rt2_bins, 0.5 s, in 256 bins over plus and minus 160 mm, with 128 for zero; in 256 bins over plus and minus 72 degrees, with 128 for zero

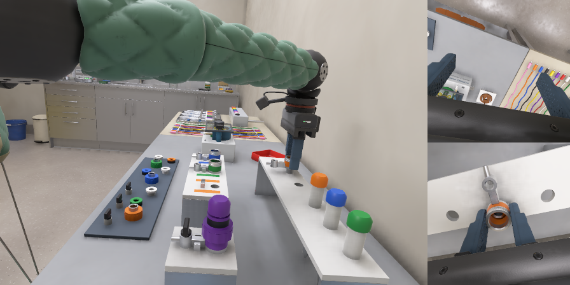R 976 -229 143, 0 0 -100, 13 99 0, 29. L 557 416 369, 0 0 -100, 0 100 0, 110. Base. Camera 701 -782 335, 15 95 -26, 99 -13 7

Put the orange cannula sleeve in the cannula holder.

0 123 126 194 128 128 128 210 128 128 128 128 128 128 0 128 128 128
